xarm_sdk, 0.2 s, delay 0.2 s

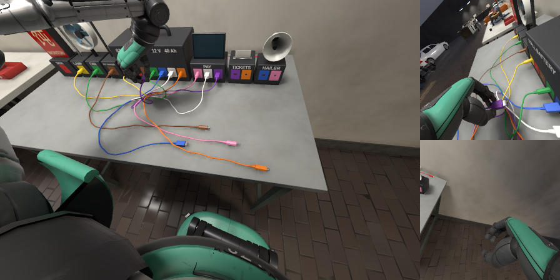R 394 -385 360, 1 1 -100, 96 -27 0, 24, tips 15 27 124, 24 66 125, 6 66 125, -10 40 66, -21 39 59. L 489 431 108, 6 11 -99, 53 -85 -7, 9, tips 12 -32 124, 24 -57 126, 6 -55 125, -10 -43 56, -22 -42 51. Base. Head 21 46. Camera 163 29 386, 48 25 -84, 35 -93 -8
right.set_servo_cartesian([394.1, -385.5, 359.7, 179.8, -0.7, 74.4])
right.set_gripper_position(210)
right.move_thumb(15.2, 27.2, 124.3)
right.move_index(23.7, 65.5, 124.9)
right.move_middle(6.3, 66.3, 125.1)
right.move_ring(-9.8, 40.2, 66.0)
right.move_little(-21.3, 39.2, 59.4)
left.set_servo_cartesian([489.2, 430.8, 108.3, -176.2, -6.1, 31.6])
left.set_gripper_position(78)
left.move_thumb(11.7, -32.2, 124.4)
left.move_index(24.1, -57.0, 126.3)
left.move_middle(6.2, -55.1, 125.4)
left.move_ring(-10.0, -43.4, 55.6)
left.move_little(-22.0, -41.8, 50.7)
base.move(0.0, 0.0, 0.0)
head.move(21.2, 45.9)

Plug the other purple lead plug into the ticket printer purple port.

right.set_servo_cartesian([394.2, -385.3, 359.6, 179.9, -0.7, 74.4])
right.set_gripper_position(211)
right.move_thumb(15.2, 26.8, 124.0)
right.move_index(23.8, 65.9, 124.7)
right.move_middle(6.3, 67.0, 124.8)
right.move_ring(-9.8, 39.9, 65.6)
right.move_little(-21.0, 39.1, 59.3)
left.set_servo_cartesian([489.3, 431.0, 107.8, -176.2, -6.1, 31.5])
left.set_gripper_position(5)
left.move_thumb(18.0, -59.6, 114.1)
left.move_index(21.2, -41.9, 119.8)
left.move_middle(5.2, -41.8, 118.4)
left.move_ring(-10.2, -43.6, 55.4)
left.move_little(-21.3, -41.0, 51.4)
base.move(-2.9, -42.4, -2.7)
